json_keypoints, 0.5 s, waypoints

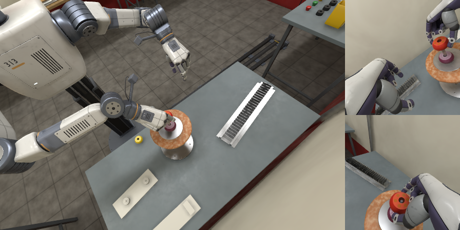R 497 274 1077, -15 39 -91, 91 42 3, 33, tips 15 14 124, 15 79 125, 6 44 66, -10 41 59, -22 41 53. L 393 429 1127, 14 0 -99, -99 0 -14, 39, tips 15 -10 124, 15 -83 125, 7 -44 74, -10 -41 66, -21 -39 60. Base. Camera 796 190 1634, -45 17 -87, 59 80 -15
{"right": {"points": [515.3, 227.1, 1186.5, 473.3, 262.8, 1076.7, 520.9, 284.9, 1078.2], "thumb": [14.9, 13.6, 124.0], "index": [14.7, 78.5, 125.2], "middle": [6.0, 43.9, 66.1], "ring": [-10.2, 41.3, 58.8], "little": [-21.7, 41.0, 53.3]}, "left": {"points": [376.1, 429.6, 1245.8, 364.1, 429.2, 1122.9, 422.1, 429.0, 1131.1], "thumb": [15.2, -10.0, 124.4], "index": [15.1, -83.3, 125.1], "middle": [6.6, -43.8, 74.0], "ring": [-9.9, -40.6, 66.4], "little": [-21.5, -38.9, 59.7]}, "base": [0.0, 0.0, 0.000]}

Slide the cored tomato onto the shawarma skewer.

{"right": {"points": [515.6, 227.1, 1138.2, 480.0, 265.8, 1028.7, 514.5, 281.8, 1029.7], "thumb": [15.0, 19.3, 123.5], "index": [15.0, 73.2, 124.7], "middle": [6.0, 43.9, 66.7], "ring": [-10.0, 41.2, 59.4], "little": [-21.1, 40.5, 53.7]}, "left": {"points": [376.1, 429.6, 1245.8, 364.1, 429.2, 1122.9, 421.9, 429.0, 1131.1], "thumb": [15.4, -9.9, 124.3], "index": [14.9, -82.6, 125.5], "middle": [6.6, -43.9, 73.6], "ring": [-9.9, -40.7, 65.9], "little": [-21.0, -39.0, 59.0]}, "base": [0.0, 0.2, 0.000]}
